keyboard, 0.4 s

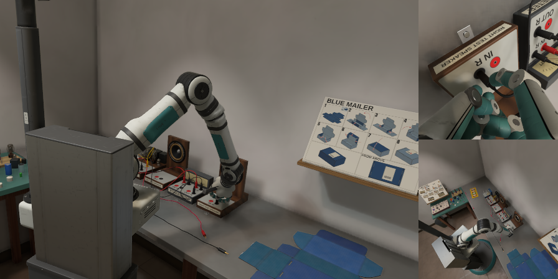R 105 704 1342, -15 80 57, 41 -48 78, 27, tips 0 24 109, 15 -5 147, -16 -18 82, -9 13 147, -16 -5 147. Base. Camera 787, 3 30 95, 100 -9 0

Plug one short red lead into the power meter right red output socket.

> a18 r21 s32 k4 e9 j9 z2
